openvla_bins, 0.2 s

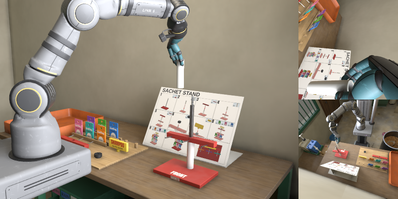R 112 -137 1080, 37 88 31, -33 -19 93, 20, tips 13 22 105, 18 54 106, 4 55 105. Base. Camera 481, 1 -98 -19

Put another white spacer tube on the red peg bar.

145 137 112 128 139 131 16 128 128 128 128 128 128 128 128 128 128 128 128
